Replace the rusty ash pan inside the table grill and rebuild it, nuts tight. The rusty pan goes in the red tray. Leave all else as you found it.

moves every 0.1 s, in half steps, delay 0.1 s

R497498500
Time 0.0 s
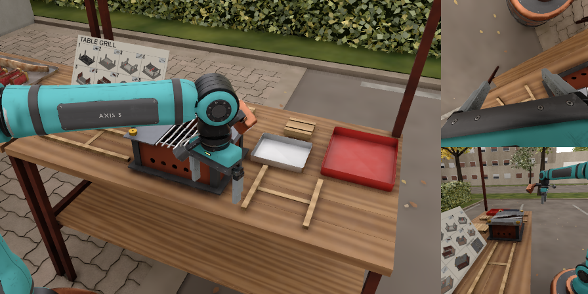C536 R499649413500600500423500563110

E490506
E465520
E431540
E400559
E383569
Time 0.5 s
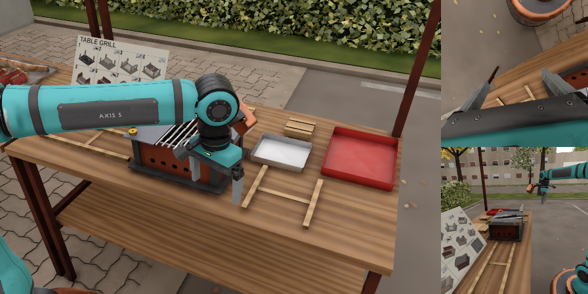C536 R499649413500600500423500563110

E385568
E408554
E443534
hold
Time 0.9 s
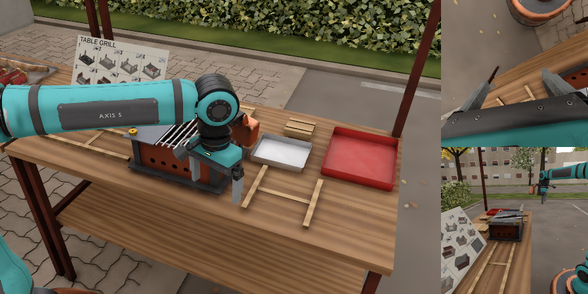C536 R499649413500600500423500563110

hold
hold
hold
hold
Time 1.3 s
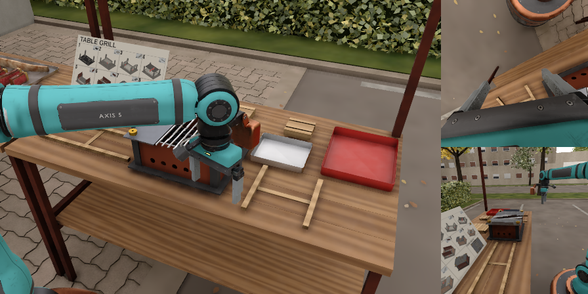C536 R499649413500600500423500563110

hold
R491492520500498500460
R480484545500494500460
R466474585500490500460
R453466617500488500460
R447460640502486499474
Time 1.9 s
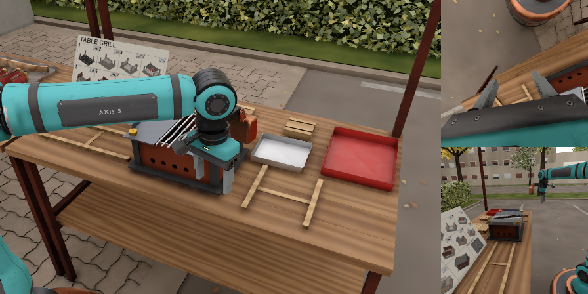C536 R496647421500600500421500561053

R443456650502484499500
R441454654502482499500
R439456654500482500500
R440456657500484500500
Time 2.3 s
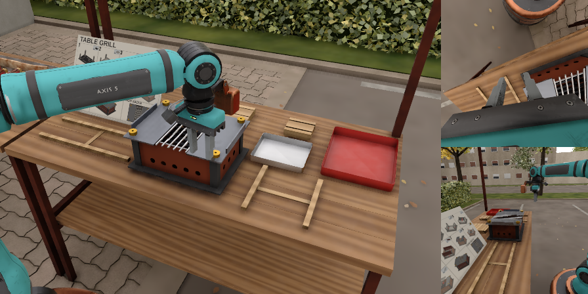C536 R488640444500600499416501554038

R439456656501484502500
R441456656503484501500
R444458649503484501500
R449464627503486501500
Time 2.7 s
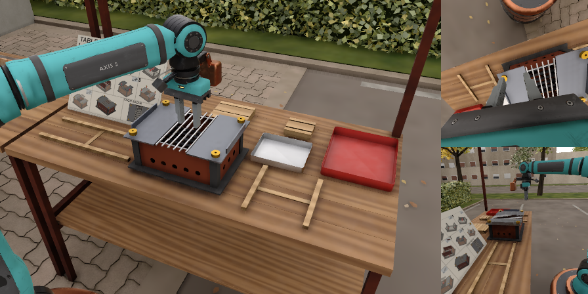C536 R479634469501600499411501546038

R463472599503490501500
R476482560
R487490530
R495496509501498502500
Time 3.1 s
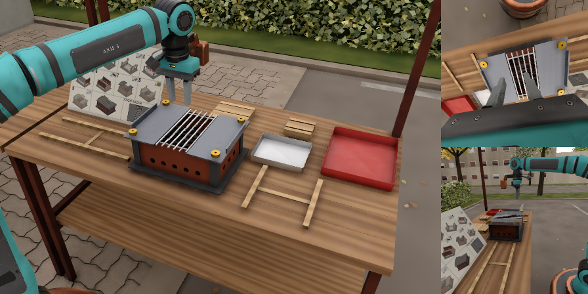C536 R473630484501600500409501541038

hold
hold
hold
R497496499
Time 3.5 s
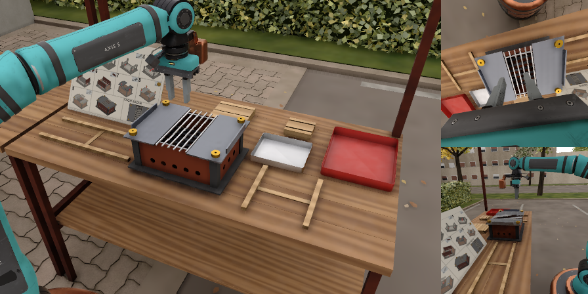C536 R473630485500600500408500540038

R492496497 B502499500
R487496495 B505497500
R482498493 B508496500
R475500489 B509495500
R470498487 B511494500
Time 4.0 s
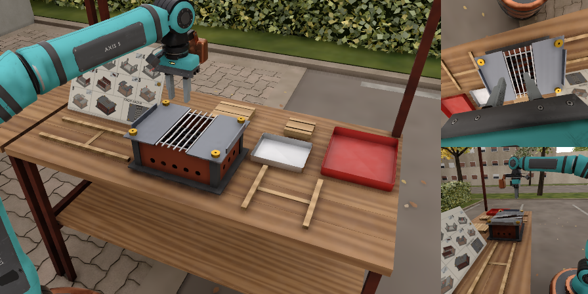C536 R473629485500600500408500540038

R465498485 B512493500
R465496485 B514492500
R462498484 B514492500
R462498482 B515492500
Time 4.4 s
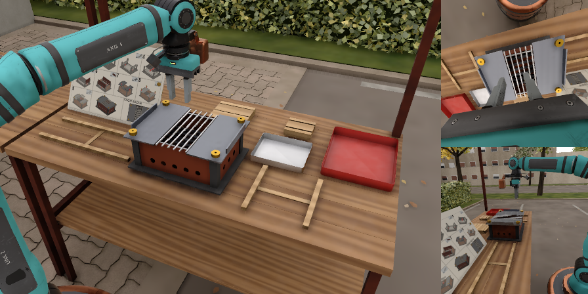C536 R473629485500600500408500540038

R460498483 B514493500
R462496484 B513493500
R466498487 B511494500
R471498489 B510494500
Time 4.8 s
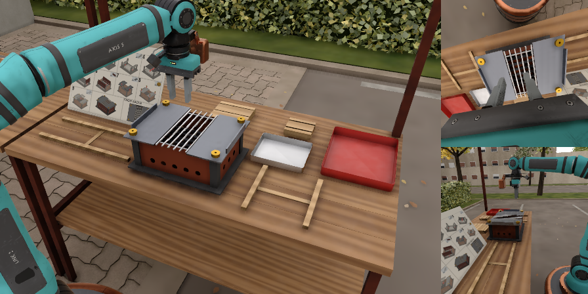C536 R473629485500600500408500540038

R476498491 B508496500
R483498492 B505497500
R489498494
hold
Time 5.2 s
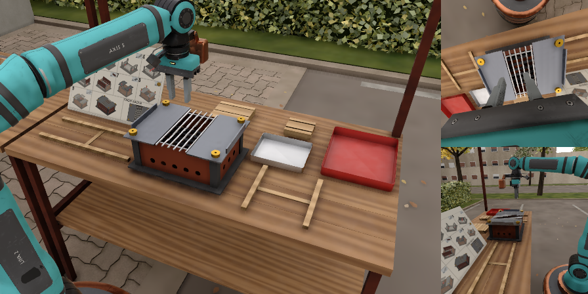C536 R473629485500600500408500540038

R497498497
hold
hold
R503502497500518500500
R509508492500540500500
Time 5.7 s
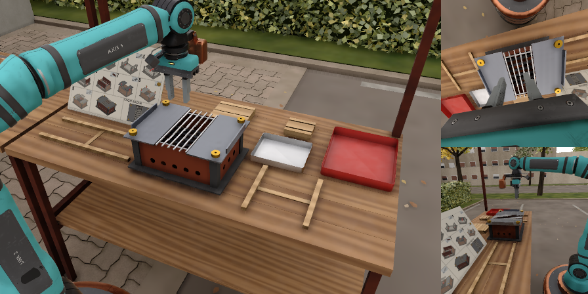C536 R472629485500600500408500540038

R519518485500574500500
R527526479500604500500
R531530475500626500500
R533534473500636500500
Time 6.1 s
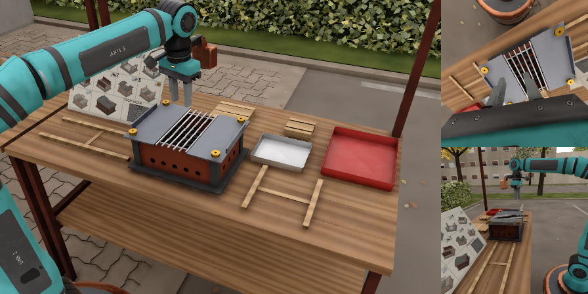C536 R475633483499600500432500573038

R535534471498640499500
R536536473498640499500
R537534473499642498500
R536536473500642498500
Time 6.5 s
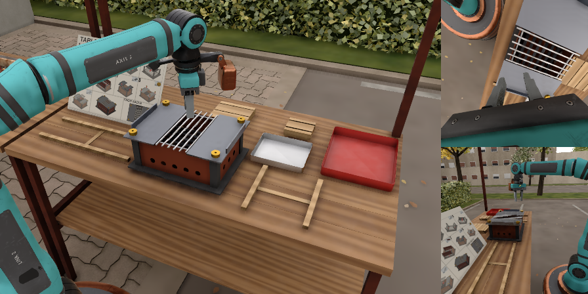C536 R481638478499600500501500600038

R535534472500642498500
R535534472500642500500
R536534474498640501500
R537536472498642501500
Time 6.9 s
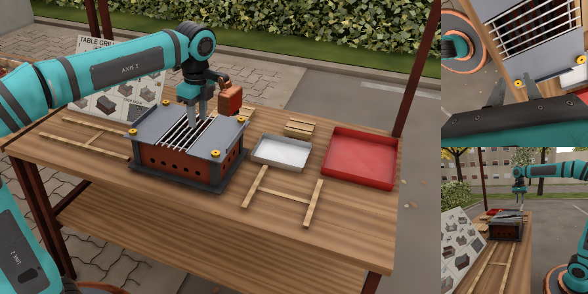C536 R487644474500600501571500570038

R536534472498640499500
R536534472498642499500
R534534473498640499500
R533534475500634500500
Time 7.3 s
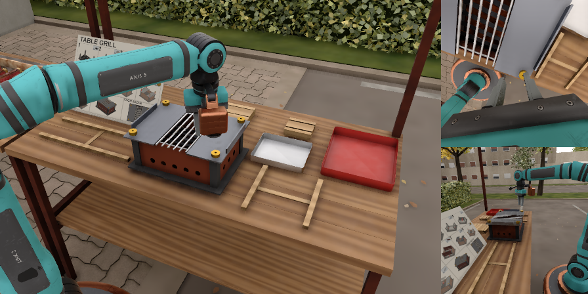C536 R493650470500600500600500501038

R528528479500614500500
R522520483500586500500
R512510488500552500500
R506504494500526500500
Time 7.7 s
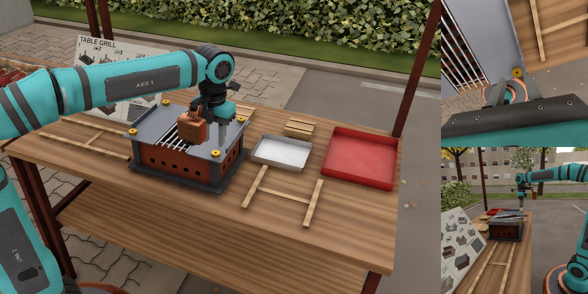C536 R498655467500600500583500444038

hold
hold
hold
hold
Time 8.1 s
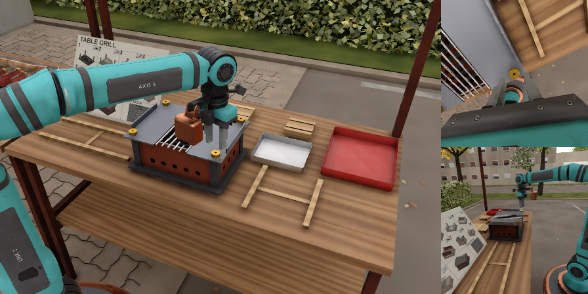C536 R498655467500600500578500438038

hold
hold
R496496498
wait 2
R496516498
R496536498
R496552498
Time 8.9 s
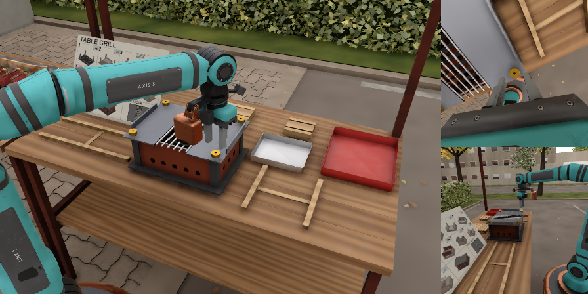C536 R498656467500600500578500438038

R497554500
R497540500
R497522500500500500462
hold
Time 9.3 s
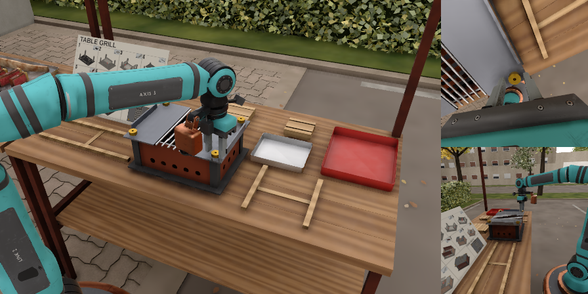C536 R498664467500600500578500438038

hold
hold
R497498500500492500500
R497498500500456500500
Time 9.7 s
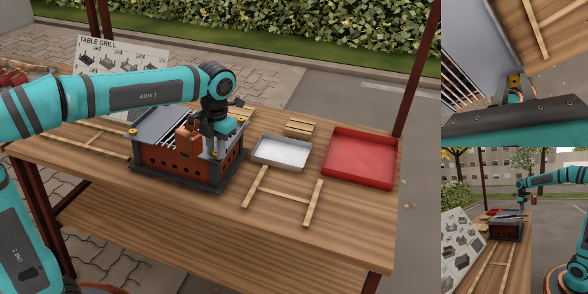C536 R498664467500600500579500438024

R497498500500412500500
R497498500500376500500
R497498499500358500500
R496498499500352500500
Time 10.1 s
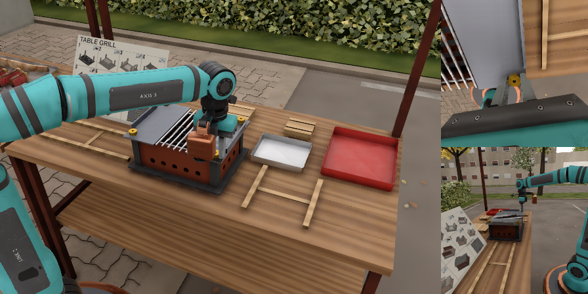C536 R498664466500600500599500488024

R496498500500352500500
R496498500500352500500
R496498499500352500500
R496498500500352500500
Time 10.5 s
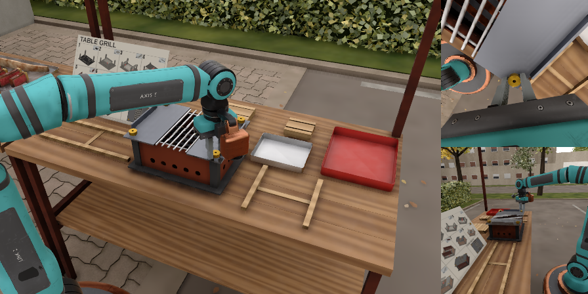C536 R498664466500600500578500563024

R496498499500352500500
R494498499500352500500
R495498498500350500500
R494498500500350500500
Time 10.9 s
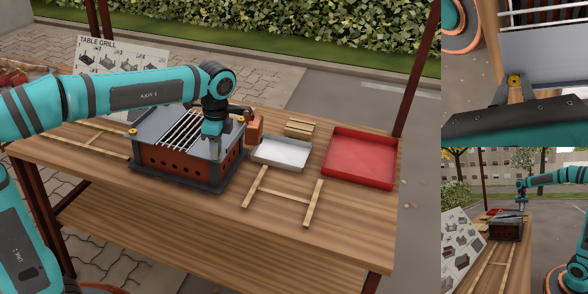C536 R498664467500600500508500600024

R494498499500350500500
R494498497500352500500
R494498498499352502500
R495498497499352502500
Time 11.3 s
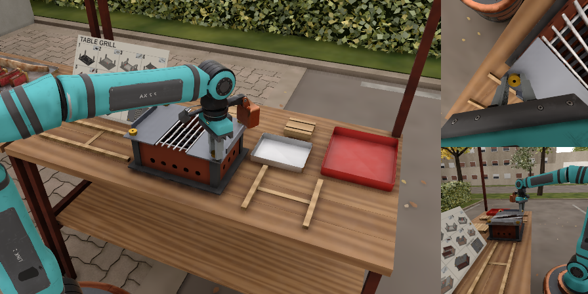C536 R498664467501600500433500575024

R494498498499352501500
R495498496498352501500
R494498496498352501500
R495498497498352500500
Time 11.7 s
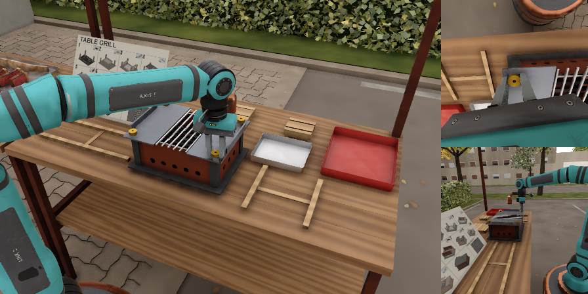C536 R498664467500600500400500504024

R496498496498352500500
R496498497498350500500
R497498497498350499500
R497498498500350500500
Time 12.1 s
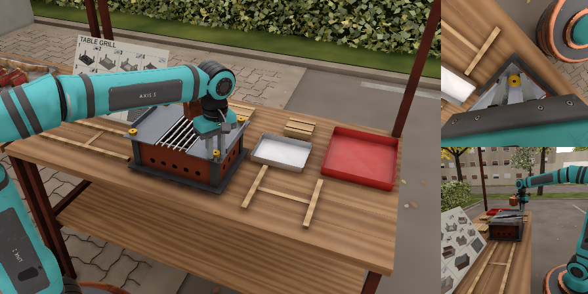C536 R498664467500600500428501430024

R497498497500352500500
R498498497498352501500
R497498497498352501500
R498498498498372500500
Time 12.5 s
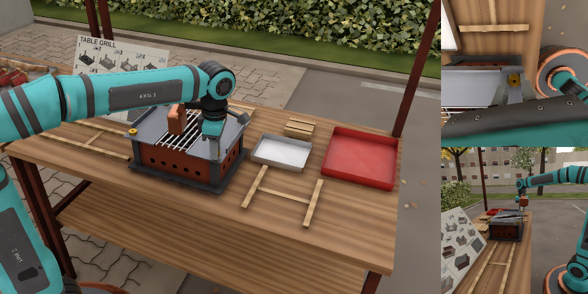C536 R498664467500600501501501400024

R498498498498416500500
R498498498500458500510
hold
hold
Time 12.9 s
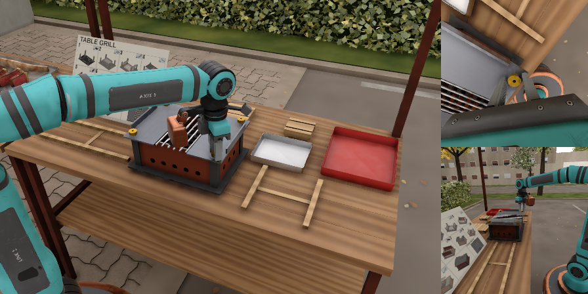C536 R498664467500600501538501407034

R498498499
R498498499498520499500
R498498499498564499500
R498498499500606500500
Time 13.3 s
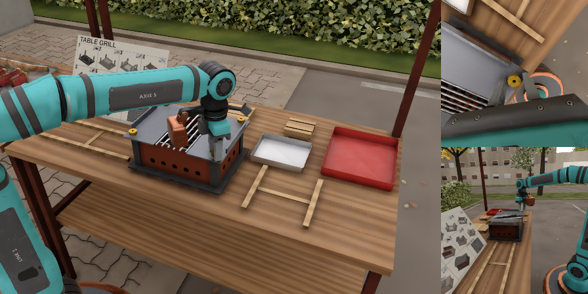C536 R498664467500600500529500404034

R498498499500634500500
R498498500500646500500
R498498498500648500500
R498498499500650500500
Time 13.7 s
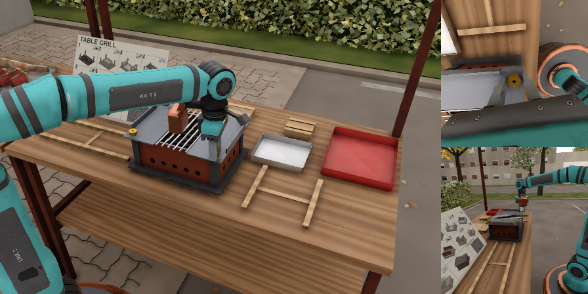C536 R498664467500600500456500410034

R497498499502650499500
R497498500502650499500
R498498499501648498500
R498498499500648500500
